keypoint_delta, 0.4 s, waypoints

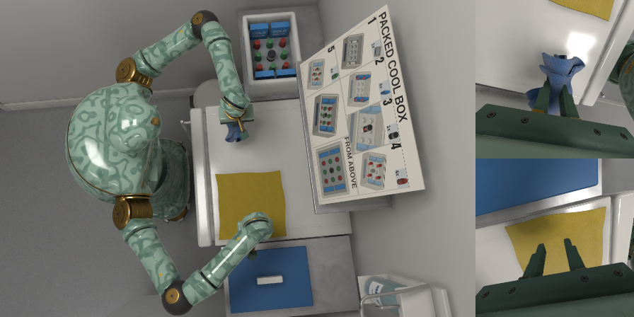R 55 1187 4, 0 100 0, -100 0 -9, 35. L -1 1133 366, 4 100 1, -100 4 -9, 18. Base. Camera 1277, 0 98 21, 100 0 0

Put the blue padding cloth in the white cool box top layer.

R500500500 L495430631522501504505498503
